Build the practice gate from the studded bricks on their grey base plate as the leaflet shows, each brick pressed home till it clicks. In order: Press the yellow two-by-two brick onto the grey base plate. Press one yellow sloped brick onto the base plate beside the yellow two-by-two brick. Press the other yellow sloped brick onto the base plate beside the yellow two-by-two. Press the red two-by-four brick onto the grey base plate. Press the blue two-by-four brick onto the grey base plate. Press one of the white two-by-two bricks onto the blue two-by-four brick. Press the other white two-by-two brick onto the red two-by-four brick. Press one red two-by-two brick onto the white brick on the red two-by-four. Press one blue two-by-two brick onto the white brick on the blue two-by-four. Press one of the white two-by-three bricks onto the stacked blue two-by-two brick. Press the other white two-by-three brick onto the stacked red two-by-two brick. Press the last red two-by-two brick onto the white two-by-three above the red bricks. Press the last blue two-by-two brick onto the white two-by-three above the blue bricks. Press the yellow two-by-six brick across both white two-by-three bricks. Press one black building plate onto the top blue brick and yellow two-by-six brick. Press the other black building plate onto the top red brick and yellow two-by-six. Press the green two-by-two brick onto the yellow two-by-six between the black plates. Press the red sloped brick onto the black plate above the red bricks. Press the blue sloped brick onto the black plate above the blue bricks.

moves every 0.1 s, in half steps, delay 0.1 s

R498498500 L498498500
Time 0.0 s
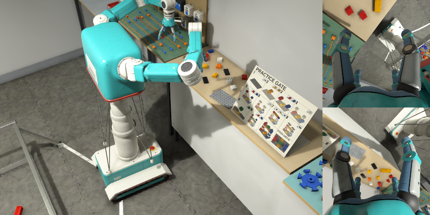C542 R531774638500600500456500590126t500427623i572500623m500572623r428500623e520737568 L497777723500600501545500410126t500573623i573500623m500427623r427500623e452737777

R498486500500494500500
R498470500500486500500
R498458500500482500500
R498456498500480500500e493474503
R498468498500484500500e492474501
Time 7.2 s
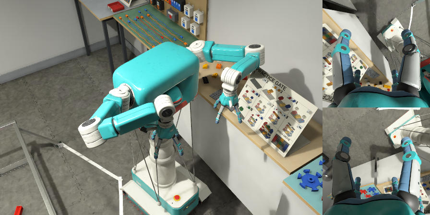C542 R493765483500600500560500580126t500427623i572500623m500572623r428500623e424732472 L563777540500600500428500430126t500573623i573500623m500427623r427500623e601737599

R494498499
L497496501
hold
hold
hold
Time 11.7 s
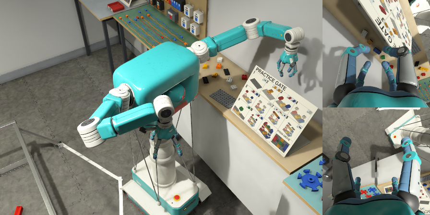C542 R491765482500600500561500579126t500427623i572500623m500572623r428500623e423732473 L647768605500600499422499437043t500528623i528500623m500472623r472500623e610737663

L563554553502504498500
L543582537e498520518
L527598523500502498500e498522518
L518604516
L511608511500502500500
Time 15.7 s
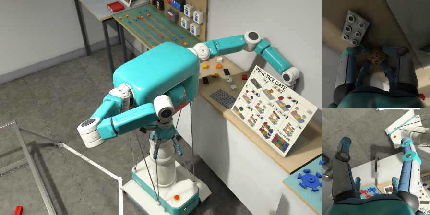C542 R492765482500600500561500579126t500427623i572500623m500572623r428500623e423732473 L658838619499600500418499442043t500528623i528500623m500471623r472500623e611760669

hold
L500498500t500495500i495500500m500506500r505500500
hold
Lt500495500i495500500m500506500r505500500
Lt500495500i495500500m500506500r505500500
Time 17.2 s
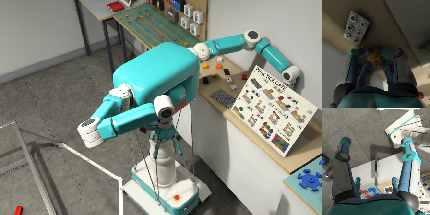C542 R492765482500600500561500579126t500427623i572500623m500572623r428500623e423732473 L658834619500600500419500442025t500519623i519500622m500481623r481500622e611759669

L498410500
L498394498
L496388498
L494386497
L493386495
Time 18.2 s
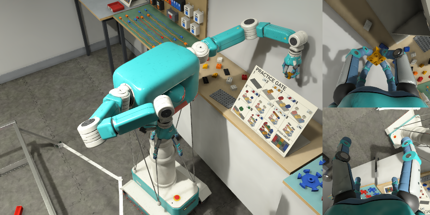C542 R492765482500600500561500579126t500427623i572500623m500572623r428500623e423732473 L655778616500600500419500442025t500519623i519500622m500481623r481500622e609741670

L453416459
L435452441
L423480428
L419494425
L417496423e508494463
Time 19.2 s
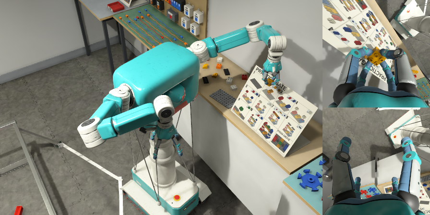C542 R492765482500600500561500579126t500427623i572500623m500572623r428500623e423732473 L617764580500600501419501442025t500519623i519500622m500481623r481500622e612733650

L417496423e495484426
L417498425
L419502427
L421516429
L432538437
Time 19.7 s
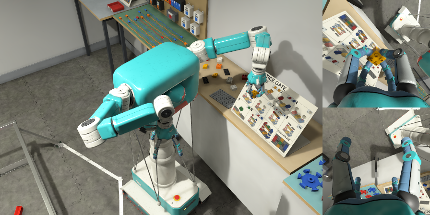C542 R492765482500600500561500579126t500427623i572500623m500572623r428500623e423732473 L595765559500600500419501442025t500519623i519500622m500481623r481500622e610729629

L448570454
L466590472
L482592486
L489580493e507534495
L494560499
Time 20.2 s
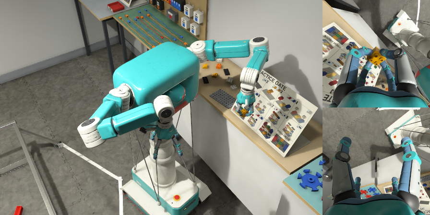C542 R492765482500600500561500579126t500427623i572500623m500572623r428500623e423732473 L584786549500600501419501442025t500519623i519500622m500481623r481500622e609738616

L496538500
L498518500
hold
hold
L500496504
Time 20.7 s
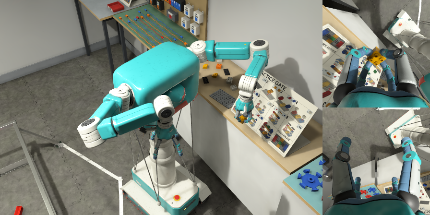C542 R492765482500600501561500579126t500427623i572500623m500572623r428500623e423732473 L584793548500600500419500442025t500519623i519500622m500481623r481500622e610742615

B500499503
B499499510
B499499521
R499496506 B499500530
B498501538
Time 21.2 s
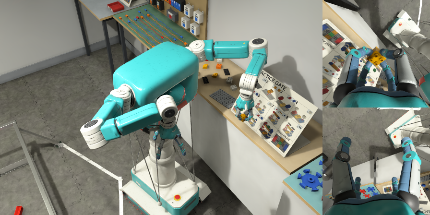C542 R496765482500600500558500582126t500427623i572500623m500572623r428500623e426732471 L585793553500600500421500439025t500519623i519500622m500481623r481500622e609742619

R502498502 L500498502 B498502545
B498503552
B498505559
L500496502 B497507565
B497509570
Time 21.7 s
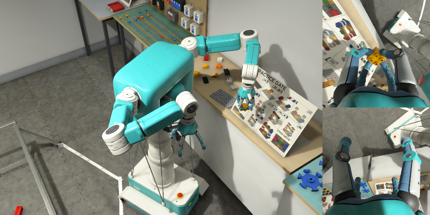C542 R516765487500600500542500591126t500427623i572500623m500572623r428500623e448732463 L591793573500600500434500425025t500519623i519500622m500481623r481500622e602742641

R500498502 L500498502 B497511576
B497513580
R502498500 B498516583
B498518587
L501498503 B499521583
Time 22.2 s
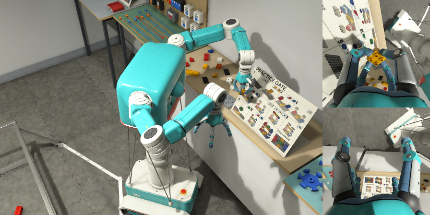C542 R544765501500600500514500599126t500427623i572500623m500572623r428500623e484732459 L591793604500600500457500410025t500519623i519500622m500481623r481500622e584742672

B499523582
B499526576
B498529569
B498531567
B498534564
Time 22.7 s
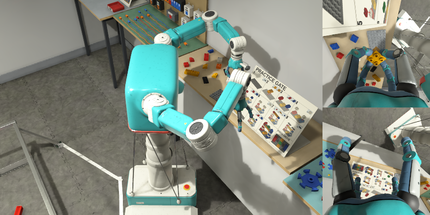C542 R569765522500600500485500599126t500427623i572500623m500572623r428500623e525732465 L585793635500600500485500401025t500519623i519500622m500481623r481500622e557742698

B498536555
R499498499 B498538547
B498540541
L500498500 B497542533
B497544526
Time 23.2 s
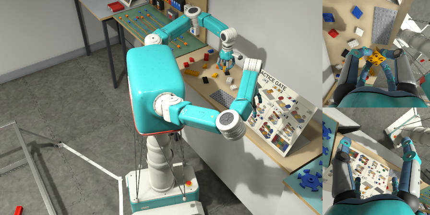C542 R584765541499600500465500594126t500427623i572500623m500572623r428500623e554732477 L576793654500600500506500400025t500519623i519500622m500481623r481500622e535742712

R495496497 B497545524
L498496501 B497546512
hold
R496498495
L496496498
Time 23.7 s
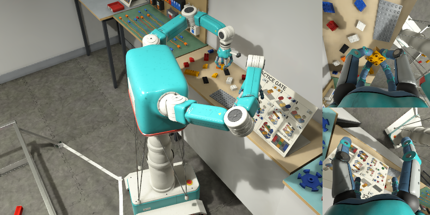C542 R587765545499600500461500592126t500427623i572500623m500572623r428500623e562732481 L574793659500600500511500401025t500519623i519500622m500481623r481500622e528742714

hold
hold
hold
hold
hold
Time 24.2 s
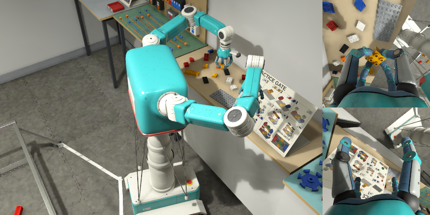C542 R587765545500600500461500592126t500427623i572500623m500572623r428500623e562732481 L574793658500600500511500401025t500519623i519500622m500481623r481500622e529742714

hold
L501506492500510500500 B500500500
L503520483500522500500
L507542475500534500500
R502498506500498500500 L500560477500542500500
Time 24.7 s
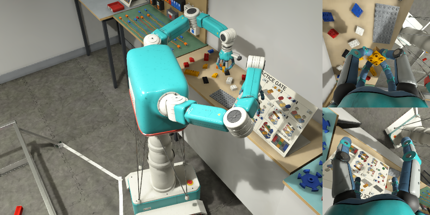C542 R588766545499600500461500592126t500427623i572500623m500572623r428500623e561732480 L577797655500600500499500400025t500519623i519500622m500481623r481500622e532743713

L499574471499552498500
R496496498500500500500 L506584461499560498500
L511590457500562500500
R499498498 L509590461500562500500
R496498498 L505580466499558498500
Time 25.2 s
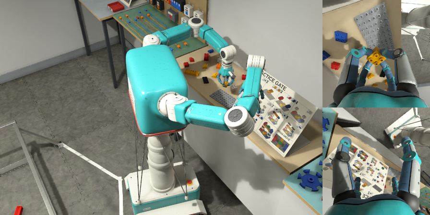C542 R588765546499600500460500592126t500427623i572500623m500572623r428500623e562732481 L577819647499600500449500414025t500519623i519500622m500481623r481500622e536756707

R495498496 L504568472499550498500
R496498498500502500500 L504554482499536498500
L503538490499522498500
L498520497500510500500
R497496500 Lt500476485i469500480r532500479
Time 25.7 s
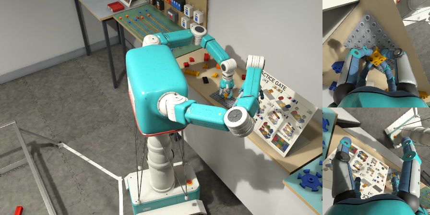C542 R587766545499600500461500592126t500427623i572500623m500572623r428500623e562732481 L578835641500600500422500437025t500519623i519500622m500481623r481500622e539766700

hold
hold
L494498502
L488500501
L491502501
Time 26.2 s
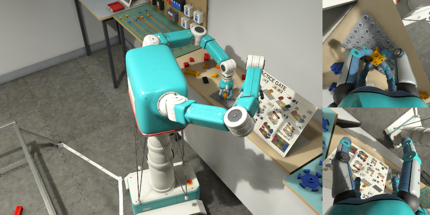C542 R587765545499600500461500592126t500427623i572500623m500572623r428500623e562732481 L578836642500600500422500437025t500519623i519500622m500481623r481500622e539767700

L495504504
L499504506
L497508507
L499514506
L498520504
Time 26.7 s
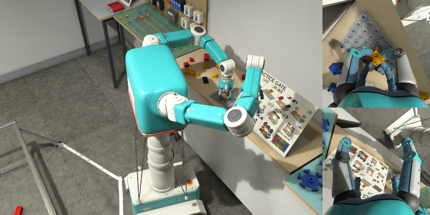C542 R587765545499600500461500592126t500427623i572500623m500572623r428500623e562732481 L577836642500600499422500437025t500519623i519500622m500481623r481500622e539767701

L498524504501500502500
L498528504t500477486i468500479m500533478
L498528504
L498528504
hold
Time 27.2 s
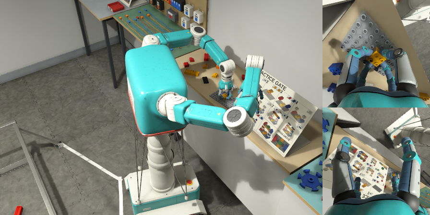C542 R586765545499600500461500592126t500427623i572500623m500572623r428500623e562732481 L577837642500600500422500437024t500519622i519500622m500481622r481500622e539767701

hold
L498512504
L498498504
L498496504
L498496504
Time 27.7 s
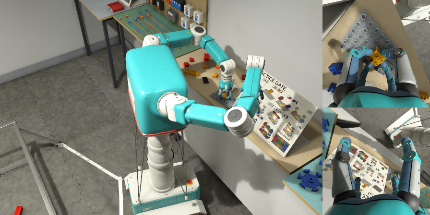C542 R587766545499600500461500592126t500427623i572500623m500572623r428500623e562732481 L577836642499600500422500437025t500519622i519500622m500481623r481500622e539767701

L497496502
hold
L498500501
hold
L497502500
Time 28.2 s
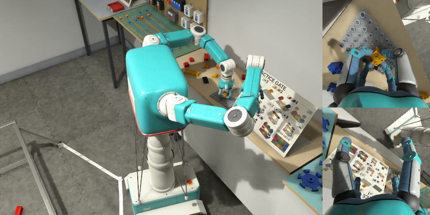C542 R587765545499600500461500592126t500427623i572500623m500572623r428500623e562732481 L577836643500600500422499437025t500519622i519500622m500481623r481500622e539767702

L499504498
L499510498
L497516500
L497520500
L497524500
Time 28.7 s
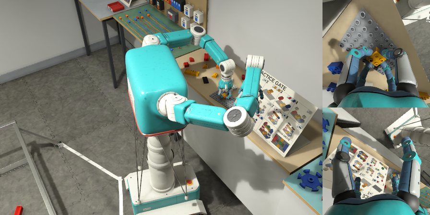C542 R587765545499600500461500592126t500427623i572500623m500572623r428500623e562732481 L577836643500600500422500437025t500519622i519500622m500481623r481500622e538767702

hold
L497524500
hold
hold
L497510500
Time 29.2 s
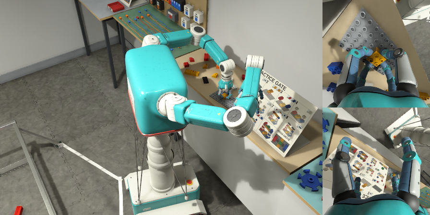C542 R586765545499600500461500592126t500427623i572500623m500572623r428500623e562732481 L577837643500600500422500437025t500519622i519500622m500481623r480500622e538767702

L497498500
L499496498
L498496497
hold
hold
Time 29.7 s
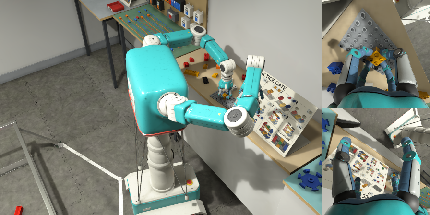C542 R587765545499600500461500592126t500427623i572500623m500572623r428500623e562732481 L577836642499600500422499437025t500519622i519500622m500481623r481500622e539767701

hold
R498498501 L499500498
L497502500
L498504501
L498510501
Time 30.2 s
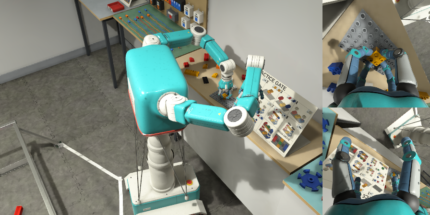C542 R587765545499600500461500592126t500427623i572500623m500572623r428500623e562732481 L577836642500600500422500437025t500519622i519500622m500481623r481500622e539767701

L498514501
L498518501
L498518501
hold
hold
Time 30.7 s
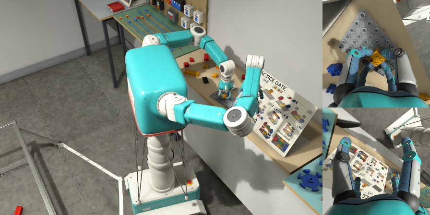C542 R586765545499600500461500592126t500427623i572500623m500572623r428500623e562732481 L577837642500600500422500437025t500519622i519500622m500481623r481500622e539768701

hold
L498506501
L497498502500502500500
L494498505500508500500
L490498510500516500500
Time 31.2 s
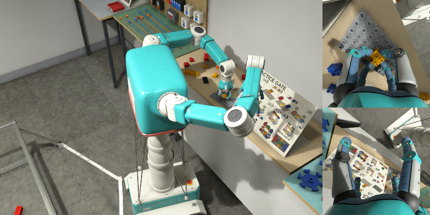C542 R587766545499600500461500592126t500427623i572500623m500572623r428500623e562732481 L577837642500600500421500438025t500519622i519500622m500481623r481500622e539767701

L488498514500522500500
L488498514500524500500
L489498513500522500500
L491498511500520500500
L493498507
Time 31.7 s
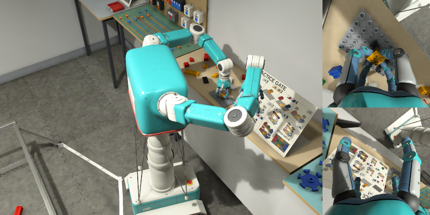C542 R587765545499600500461500592126t500427623i572500623m500572623r428500623e562732481 L574837646500600500411500455025t500519622i519500622m500481623r481500622e537767705

L497498502
hold
hold
Lt500488494i482500491m500519491r518500491
L499500498t500499500i499500500m500501500r501500500
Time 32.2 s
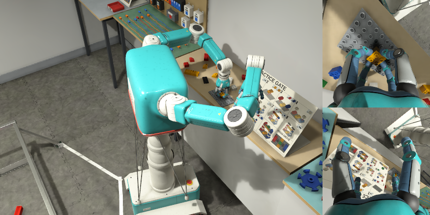C542 R587765545499600500461500592126t500427623i572500623m500572623r428500623e562732481 L574837646500600500409500458025t500519622i519500622m500481623r481500622e536766706

Lt500501500i501500500m500499500r499500500
Lt500502500i502500500m500498500r498500500
Lt500503500i503500500m500497500r497500500
L498496501t500505500i505500500m500494500r495500500
L498480501t500505500i505500500m500494500r495500500
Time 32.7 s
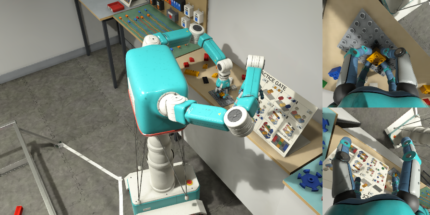C542 R587765545499600500461500592126t500427623i572500623m500572623r428500623e562732481 L574837646500600500409500457032t500523623i522500623m500478623r477500623e536766705

L499466498
L499462498m500498500
L497464500
L500476500i501500500
hold
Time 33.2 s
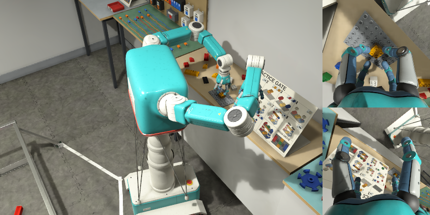C542 R587765545499600500461500592126t500427623i572500623m500572623r428500623e562732481 L574830646500600500409500458041t500527623i527500623m500472623r472500623e536762706

hold
L497498500
Lt500501501i501500501
Lt500507503i511500503m500494502r490500503
Lt500521505i529500503m500479504r468500503
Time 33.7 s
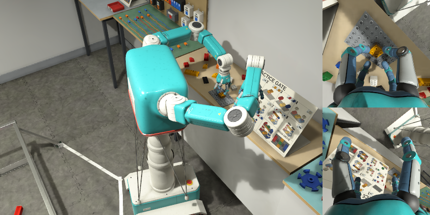C542 R587765545499600500461500592126t500427623i572500623m500572623r428500623e562732481 L574829646500600500409500457042t500528623i528500623m500472623r472500623e536762706

Lt500535502i552500495m500465502r445500494
Lt500534498i556500485m500462498r444500484
Lt500526495i541500482
Lm500486496
Li508500493r491500493
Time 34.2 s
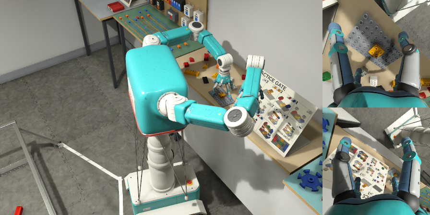C542 R587765545499600500461500592126t500427623i572500623m500572623r428500623e562732481 L574829646500600500410500457126t500570624i591500613m500431625r410500613e536762706

Li506500495
L498496501t500495501i505500496m500503500
L497486510499492498500t500486500m500512500
L496478522499484498500
L495480544500474500500t500490499m500510499
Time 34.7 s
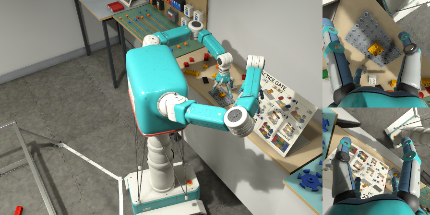C542 R587765545499600500461500592126t500427623i572500623m500572623r428500623e562732481 L574828648500600499411500454115t500564624i596500609m500436624r403500608e535761707

L494488564501464502500t500494500m500510500
L493496582500456500500t500495500m500511500e456488552
L491500593500452500500t500495500m500512500e450486554
L492504597500450500500t500495500m500511500
L492506597500450500500t500493500m500511500
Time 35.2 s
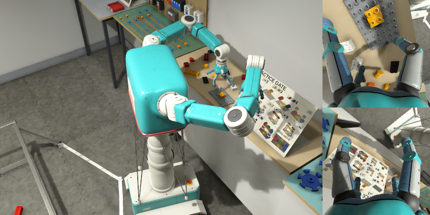C542 R587765546499600500461500592126t500427623i572500623m500572623r428500623e562732481 L572826668500600500435500424088t500553623i596500608m500451623r403500608e526758719

L493506599500448500500t500492500m500512500
L493506596500450500500t500492500m500512500
L492510585501454502500t500492500m500512500
L492514570501462502500t500491500m500506500
L494520549502470499500t500488500m500505500
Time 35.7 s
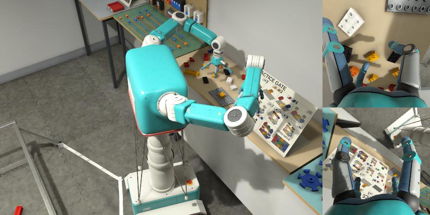C542 R587765546499600500461500592126t500427623i572500623m500572623r428500623e562732481 L570830694500600500476500403060t500542623i596500608m500468624r403500608e512757730

L497522530502478499500t500488500
L498514511t500495499i499500501m500511497r501500501
L500502503500498500500t500497500i499500500m500501500r501500500
Lt500498500
Li501500499m500496501r499500499
